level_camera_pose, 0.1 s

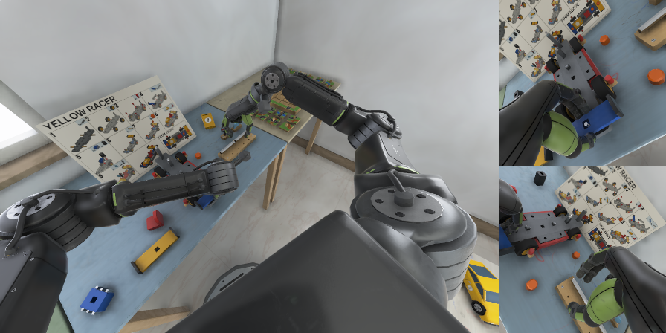R -40 396 463, -2 100 1, -99 -2 14, 38, tips 15 20 124, 24 73 125, 6 74 125, -10 40 66, -21 39 60. L -133 502 282, 0 100 -2, 79 -1 -62, 27, tips 15 -25 124, 24 -67 125, 6 -68 125, -10 -43 56, -22 -42 51. Base. Camera 582, 0 78 62, 100 0 0
R490599366498600501401498514038t500500500i500500500m500500500r500500500l500500500 L467626321500600498579499438027t500500500i500500500m500500500r500500500l500500500 B500500500

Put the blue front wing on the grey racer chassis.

R490599366499600501401498514038i500499500 L467628321500600498579499438012t502487497i499507498m500506498l501500500
